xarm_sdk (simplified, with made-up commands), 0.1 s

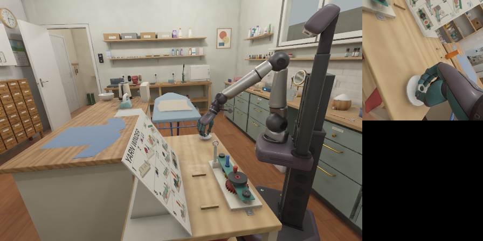R 442 174 31, 13 -6 -99, 46 89 0, 16, tips 16 31 124, 21 61 124, 4 63 126, -13 56 121, -28 58 109. Base. Camera 132 1104 469, 43 -84 -33, -90 -44 -4
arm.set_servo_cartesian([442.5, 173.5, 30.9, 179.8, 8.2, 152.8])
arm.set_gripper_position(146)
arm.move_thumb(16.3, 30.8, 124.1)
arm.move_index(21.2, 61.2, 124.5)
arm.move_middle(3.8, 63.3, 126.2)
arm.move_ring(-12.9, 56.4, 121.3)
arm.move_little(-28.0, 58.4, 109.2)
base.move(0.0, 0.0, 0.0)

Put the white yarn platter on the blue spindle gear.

arm.set_servo_cartesian([426.2, 188.6, 73.6, 179.1, 8.6, 153.7])
arm.set_gripper_position(13)
arm.move_thumb(15.3, 44.2, 120.1)
arm.move_index(20.9, 56.2, 122.8)
arm.move_middle(4.0, 55.0, 123.1)
arm.move_ring(-12.9, 57.1, 121.3)
arm.move_little(-27.8, 59.1, 109.2)
base.move(0.0, 0.1, 0.0)
